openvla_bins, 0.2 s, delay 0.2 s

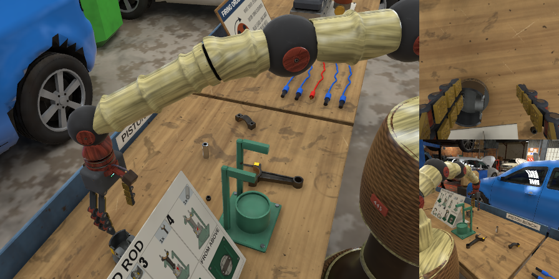R -228 183 899, 5 76 65, 47 -59 66, 82. Base. Camera 814, -5 -76 -65

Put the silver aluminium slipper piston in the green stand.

130 130 124 125 72 80 158 128 128 128
